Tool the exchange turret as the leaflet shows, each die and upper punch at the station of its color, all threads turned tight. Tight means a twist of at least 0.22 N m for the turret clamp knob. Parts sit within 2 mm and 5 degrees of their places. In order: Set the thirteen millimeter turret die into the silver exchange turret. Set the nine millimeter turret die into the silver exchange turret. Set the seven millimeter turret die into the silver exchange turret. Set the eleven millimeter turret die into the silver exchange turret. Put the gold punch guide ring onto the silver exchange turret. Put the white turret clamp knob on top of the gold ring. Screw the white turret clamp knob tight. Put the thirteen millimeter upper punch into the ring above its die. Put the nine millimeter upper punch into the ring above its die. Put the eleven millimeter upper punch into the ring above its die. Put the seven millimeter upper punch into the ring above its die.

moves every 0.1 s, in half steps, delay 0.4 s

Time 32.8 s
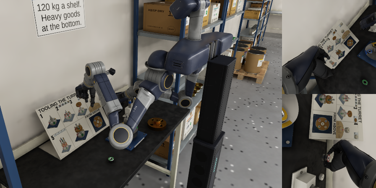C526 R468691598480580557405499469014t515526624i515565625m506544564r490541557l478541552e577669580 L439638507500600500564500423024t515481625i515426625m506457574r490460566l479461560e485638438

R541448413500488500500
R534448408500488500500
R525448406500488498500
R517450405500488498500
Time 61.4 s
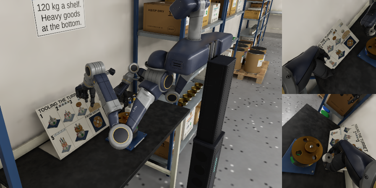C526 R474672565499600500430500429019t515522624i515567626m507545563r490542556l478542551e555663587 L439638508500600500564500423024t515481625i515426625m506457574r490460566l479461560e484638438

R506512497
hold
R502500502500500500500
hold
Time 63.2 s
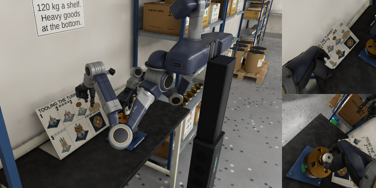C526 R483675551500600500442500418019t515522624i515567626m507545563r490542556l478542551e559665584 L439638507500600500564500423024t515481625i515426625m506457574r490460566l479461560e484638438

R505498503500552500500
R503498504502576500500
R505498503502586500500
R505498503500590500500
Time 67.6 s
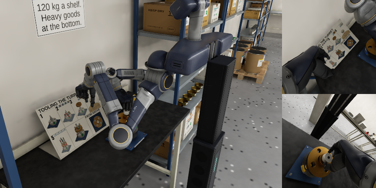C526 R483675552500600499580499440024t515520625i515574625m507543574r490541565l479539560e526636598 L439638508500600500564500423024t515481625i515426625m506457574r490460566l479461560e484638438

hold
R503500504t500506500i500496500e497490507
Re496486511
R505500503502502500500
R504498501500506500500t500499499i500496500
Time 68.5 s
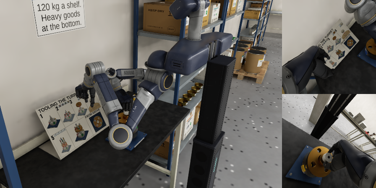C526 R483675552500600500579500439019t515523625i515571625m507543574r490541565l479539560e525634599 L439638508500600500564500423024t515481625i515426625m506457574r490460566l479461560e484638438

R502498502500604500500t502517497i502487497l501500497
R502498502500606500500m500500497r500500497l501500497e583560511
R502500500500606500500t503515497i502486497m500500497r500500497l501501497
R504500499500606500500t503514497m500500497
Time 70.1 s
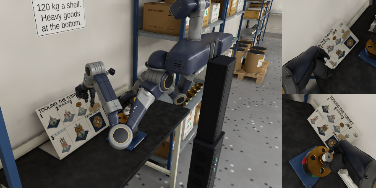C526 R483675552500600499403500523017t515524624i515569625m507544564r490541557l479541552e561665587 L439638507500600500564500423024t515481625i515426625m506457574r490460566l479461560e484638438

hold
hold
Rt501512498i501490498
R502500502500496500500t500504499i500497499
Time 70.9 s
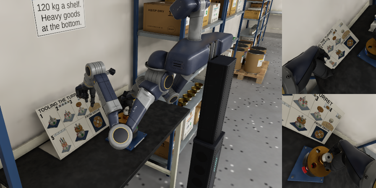C526 R483675552500600500429500570019t515523625i515569625m507545563r490543556l478541551e550661583 L439638507500600500564500423024t515481625i515426625m506457574r490460566l479461560e484638438

R504498499498396502500i500501500e558512528
R504498497498394502500t500499500i500501500m500499504r500498502l500499502
R502498500498394502500m500498507r500498506l500498505
R502498500498394502500m500498507r500500505l500499504
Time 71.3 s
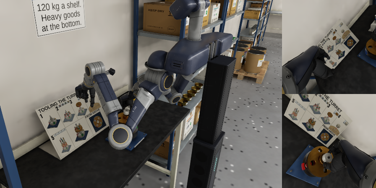C526 R482675552501600500410501543023t515521625i515571625m507545563r490543556l478541551e556664586 L439638507500600500564500423024t515481625i515426625m506457574r490460566l479461560e484638438

R502496500498394502500m499500506r500500503
R502496500498394500500m499500504r500500502l501500502
R504498499498392500500m500500503r500500502l500500502
R504498499498392500500m500500502r500500502l500500502
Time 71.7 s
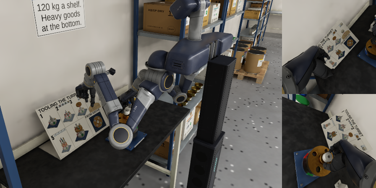C526 R483675552501600501406501467024t514519625i515573625m507544567r490541558l478540553e565665593 L439638508500600500564500423024t515481625i515426625m506457574r490460566l479461560e484638438

R504498499498394500500t500501499r500500502l500500502
R504498499498394500500r500500502
R504498499500394500500
R504498499500396500500r500499501l501500501
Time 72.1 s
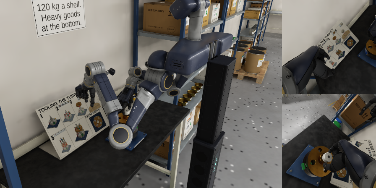C526 R483675552500600501458501409024t514519625i515574625m506543573r490541563l478540557e555657603 L439638508500600500564500423024t515481625i515426625m506457574r490460566l479461560e484638438

R504498497500408500500r500499501e427430479
R504498499498426500500e441430488
R504498501498456500500l500499501
R504498501
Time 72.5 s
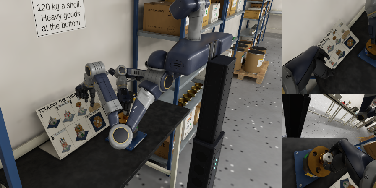C526 R483675552500600500536500407023t515520624i515574625m506543574r490541565l478540558e537644605 L439638508500600500564500423024t515481625i515426625m506457574r490460566l479461560e484638438

hold
hold
Rt500503500i500497500e497492505
R502500502t500504500i500496500
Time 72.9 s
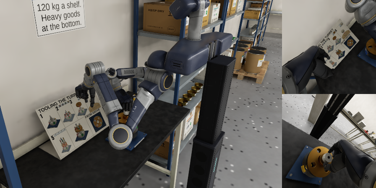C526 R483675551501600500579499439023t515520624i515574625m506543574r490540566l479539559e525631602 L439638507500600500564500423024t515481625i515426625m506457574r490460566l479461560e484638438

R502500502500502502500e498488509
R504498501500506502500t501498500i500496500e498488511
R504498501500524500500i500496500e511502518
R504500499500546500500t501499500i500501500
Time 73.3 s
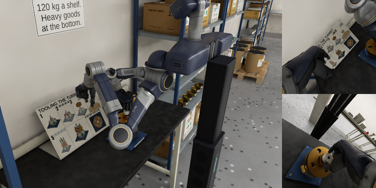C526 R483675552501600500580499440022t515521624i515572625m506543574r490540566l479539560e524630602 L439638508500600500564500423024t515481625i515426625m506457574r490460566l479461560e484638438

R502500502500572500500t500506500i500496499l500500499
R500498502500594500500t500512499i501491498m500500497r500500497l501500497
R502498502500604500500t501512498i502488497
R502498502500606500500t502511498i502488497m500500497r500500497l501501497
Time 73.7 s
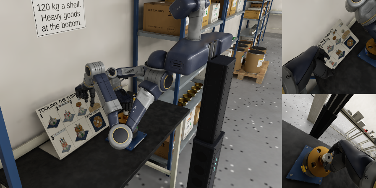C526 R483675552500600500571500430021t515520624i515569625m506543574r490540566l479539560e527631606 L439638507500600500564500423024t515481625i515426625m506457574r490460566l479461560e484638438

R502498502500606498500i501487497m500500497r500500497l501500497
R502498502500606498500t502511498m500500497r500500497l501500497
R503498504500606500500m500500497r500500497l500500498
R503498504500606500500m500500497r500500497l500500498
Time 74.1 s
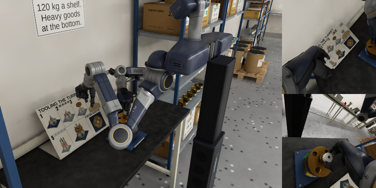C526 R483675552500600500519500402017t514524624i516569625m506543572r490540564l479539558e539640613 L439638508500600500564500423024t515481625i515426625m506457574r490460566l479461560e484638438

R503498504500606500500
R502500502500606500500m500500497r500501498l500501498
R503500504502606500500
R503500504502606498500
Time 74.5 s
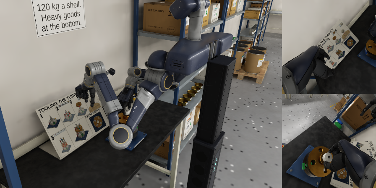C526 R483675552500600500443500418017t515524624i515569625m506543568r490540560l479539554e556652612 L439638507500600500564500423024t515481625i515426625m506457574r490460566l479461560e484638438

R503500504502606498500m500501498r499501499l500501499
R503500504502604500500
R503500504502594500500e434484459
R505500503502576500500m500501500r500502499l500501499
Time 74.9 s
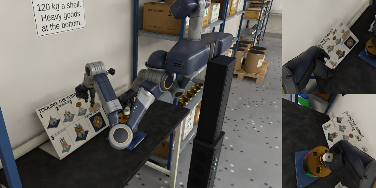C526 R483675551500600499401500483017t515525624i515569625m506543565r491540558l479540552e562661601 L439638507500600500564500423024t515481625i515426625m506457574r490460566l479461560e484638438

R505498503502544500500
hold
R505500503500502500500
hold
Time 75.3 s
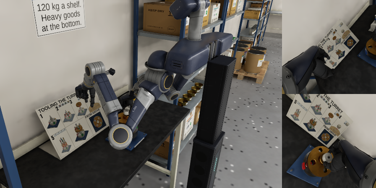C526 R483675552500600499421500561018t516524624i515568625m506544563r490541557l478541551e548659588 L439638507500600500564500423024t515481625i515426625m506457574r490460566l479461560e484638438

Rt500510498i501491498
Rt499503499i500497499
R502500502500494500500t500499500i500501500
R504500501500476500500t500498500i500502500
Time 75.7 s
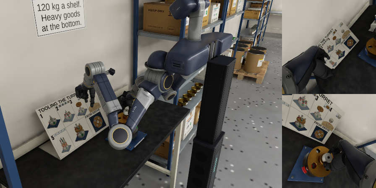C526 R483675552500600500430500571018t516523625i515568625m506545563r490543556l478542550e547659587 L439638507500600500564500423024t515481625i515426625m506457574r490460566l479461560e484638438

R504500501500452500500t500497500i500504500
R502500502500426500500e548512542
R502500500498404500500
R502498500498396502500t499500500m500499504r500499504l500499503
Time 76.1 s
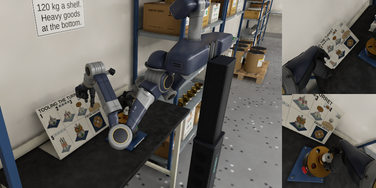C526 R483675552500600500429500570020t516522624i515569625m506545563r490543556l478542550e547659587 L439638507500600500564500423024t515481625i515426625m506457574r490460566l479461560e484638438

R504496497498394502500i500501500m500500506e542494549
R504496497498392502500m500500506r500498507l501498506
R502498500498394502500m500500506l500499503
R502498500498394502500m500499505r500499504l500500503
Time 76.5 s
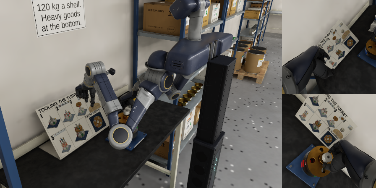C526 R483676552501600500403501526025t516519624i515572625m506545563r490543556l478542550e557661595 L439638508500600500564500423024t515481625i515426625m506457574r490460566l479461560e484638438

R502496500498394500500r500500502l500500502
R502496500498394500500r500500502
R502496500498394500500m500500501
R504496497498394500500l501500501
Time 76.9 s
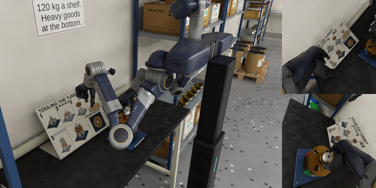C526 R483676552500600501420501441025t515519625i515573625m506544571r490541563l478540556e560656609 L439638508500600500564500423024t515481625i515426625m506457574r490460566l479461560e484638438

R504498497498392500500
R504498499498394500500l500500501
R504498499498396500500l500499501
R504498499498408500500e427444458
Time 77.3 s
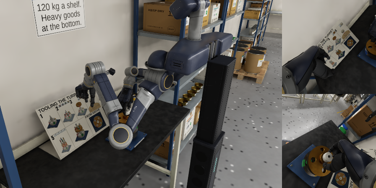C526 R483676552500600501486501401024t515519625i515574625m506544574r490541565l478540558e545644614 L439638508500600500564500423024t515481625i515426625m506457574r490460566l479461560e484638438

R504498499500424500500
R502498502500456502500
hold
hold
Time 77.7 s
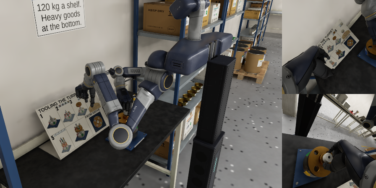C526 R483675552500600500561500421024t515519625i515574625m506544574r490541566l479539559e528632606 L439638507500600500564500423024t515481625i515426625m506457574r490460566l479461560e484638438

R504500501
Rt500505500i500497500
Ri500496500
R504500499t500505500
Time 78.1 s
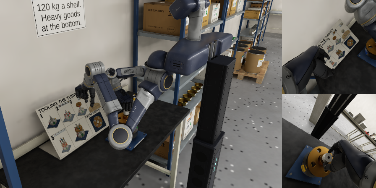C526 R483675552500600500580500440024t515519625i515574625m506544574r490540566l479539559e524629603 L439638507500600500564500423024t515481625i515426625m506457574r490460566l479461560e484638438

Rt499500500i500496501
R504500501500506500500
R504500501500524500500t500504499i500499499
R502500502500546500500t501510498i501494498m500500499r500500499l500501499
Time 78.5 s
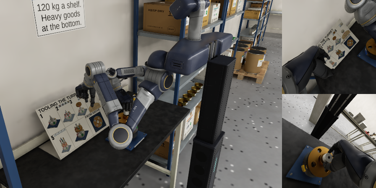C526 R483675552500600500580500439020t516522625i515571625m506544574r490540566l479539559e524629603 L439638508500600500564500423024t515481625i515426625m506457574r490460566l479461560e484638438

R502498502500572500500t502516497i501489497m500500497r500500497l501500497
R502498502500594500500t502516497i501488497l501501497e569546544
R504498501500604500500i501487497m500500497r500500497
R504498501500606500500i501486497m500500497r500500497l501500498
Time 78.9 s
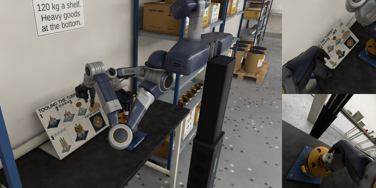C526 R483675552500600500571500430019t515522624i515570625m506544574r490540566l479539559e528632606 L439638507500600500564500423024t515481625i515426625m506457574r490460566l479461560e484638438

R502498502500606500500t503514497m500500497l500500498
R502498502500606500500m500500497r500500497l500500498e576550502
R502498502500606500500
R500498502498606498500t502513497i502485496m500500497r500501497l500501498
